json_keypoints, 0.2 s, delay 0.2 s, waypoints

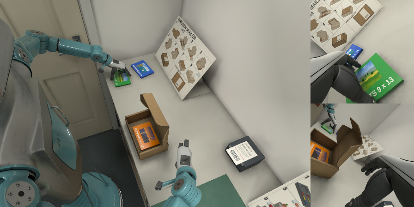R 521 -184 999, 22 29 -93, 48 80 36, 86, tips 15 -4 125, 21 97 126, 4 97 125. L 451 465 872, 1 0 -100, -100 8 -1, 72, tips 15 13 123, 15 -105 124, 6 -44 74. Base. Camera 281 -441 1781, 25 56 -79, 92 -38 2
{"right": {"points": [494.8, -218.5, 1110.7, 495.4, -226.0, 979.8, 546.3, -141.4, 1017.9], "thumb": [15.3, -3.6, 124.6], "index": [21.3, 97.3, 125.7], "middle": [3.7, 97.2, 125.2]}, "left": {"points": [449.6, 465.8, 992.0, 405.4, 469.1, 871.3, 497.2, 461.8, 872.7], "thumb": [14.8, 12.6, 122.9], "index": [15.1, -105.4, 123.8], "middle": [6.1, -43.5, 73.9]}, "base": [0.0, 0.0, 0.000]}

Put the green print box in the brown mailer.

{"right": {"points": [494.7, -218.8, 1110.9, 495.6, -226.0, 980.1, 546.1, -141.9, 1018.1], "thumb": [15.6, -3.5, 124.7], "index": [21.2, 97.3, 125.7], "middle": [3.6, 97.3, 125.2]}, "left": {"points": [450.0, 465.3, 991.4, 409.6, 468.3, 871.1, 492.1, 461.8, 871.7], "thumb": [14.6, 4.6, 124.8], "index": [15.1, -97.6, 125.7], "middle": [6.1, -43.7, 72.8]}, "base": [-0.1, 0.0, 0.000]}
